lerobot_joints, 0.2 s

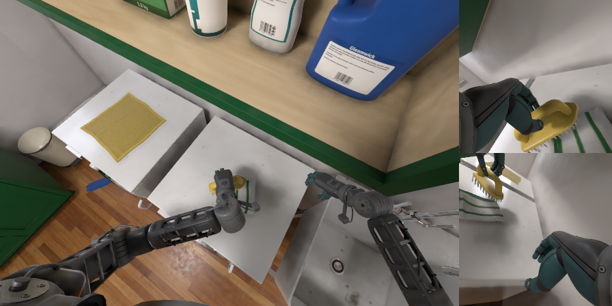R joints -2 52 -18 108 62 -51 -25, 450 -284 101, 0 0 -100, 71 71 0, 45, tips 15 17 124, 21 77 126, 4 77 125, -12 76 122. L joints 6 19 -58 118 -32 -99 78, 389 67 131, 16 7 -98, -89 -43 -18, 21, tips 14 -29 125, 21 -65 125, 4 -65 125, -13 -64 121. Torso joints 528. Base. Head 14 66. Camera 217 14 819, 39 10 -91, 24 -97 0
{"right_j1.pos": -2.1, "right_j2.pos": 51.8, "right_j3.pos": -18.2, "right_j4.pos": 108.2, "right_j5.pos": 62.0, "right_j6.pos": -51.3, "right_j7.pos": -25.1, "right_grip.pos": 46, "right_thumb_x.pos": 15.0, "right_thumb_y.pos": 17.1, "right_thumb_z.pos": 124.4, "right_index_x.pos": 20.7, "right_index_y.pos": 76.6, "right_index_z.pos": 125.6, "right_middle_x.pos": 4.2, "right_middle_y.pos": 76.6, "right_middle_z.pos": 125.0, "right_ring_x.pos": -12.3, "right_ring_y.pos": 76.4, "right_ring_z.pos": 121.8, "left_j1.pos": 6.4, "left_j2.pos": 18.5, "left_j3.pos": -57.8, "left_j4.pos": 118.4, "left_j5.pos": -32.0, "left_j6.pos": -98.9, "left_j7.pos": 78.1, "left_grip.pos": 22, "left_thumb_x.pos": 14.1, "left_thumb_y.pos": -28.7, "left_thumb_z.pos": 124.6, "left_index_x.pos": 20.9, "left_index_y.pos": -64.9, "left_index_z.pos": 125.3, "left_middle_x.pos": 4.5, "left_middle_y.pos": -65.2, "left_middle_z.pos": 125.0, "left_ring_x.pos": -12.7, "left_ring_y.pos": -64.4, "left_ring_z.pos": 121.0, "t1.pos": 528.1, "forward.pos": 0.0, "left.pos": 0.0, "turn_left.pos": 0.0, "pan.pos": 13.9, "tilt.pos": 66.1}

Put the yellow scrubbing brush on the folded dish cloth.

{"right_j1.pos": -2.1, "right_j2.pos": 51.6, "right_j3.pos": -18.2, "right_j4.pos": 108.1, "right_j5.pos": 62.0, "right_j6.pos": -51.2, "right_j7.pos": -25.1, "right_grip.pos": 46, "right_thumb_x.pos": 14.8, "right_thumb_y.pos": 17.1, "right_thumb_z.pos": 124.3, "right_index_x.pos": 20.6, "right_index_y.pos": 76.7, "right_index_z.pos": 125.6, "right_middle_x.pos": 4.2, "right_middle_y.pos": 76.6, "right_middle_z.pos": 125.4, "right_ring_x.pos": -12.2, "right_ring_y.pos": 76.6, "right_ring_z.pos": 121.8, "left_j1.pos": 5.9, "left_j2.pos": 10.9, "left_j3.pos": -60.8, "left_j4.pos": 113.0, "left_j5.pos": -37.1, "left_j6.pos": -104.6, "left_j7.pos": 82.2, "left_grip.pos": 6, "left_thumb_x.pos": 14.6, "left_thumb_y.pos": -51.2, "left_thumb_z.pos": 117.1, "left_index_x.pos": 20.7, "left_index_y.pos": -53.1, "left_index_z.pos": 121.6, "left_middle_x.pos": 4.6, "left_middle_y.pos": -61.1, "left_middle_z.pos": 123.4, "left_ring_x.pos": -12.2, "left_ring_y.pos": -58.5, "left_ring_z.pos": 119.9, "t1.pos": 528.6, "forward.pos": 0.1, "left.pos": 0.2, "turn_left.pos": 0.0, "pan.pos": 13.9, "tilt.pos": 66.1}
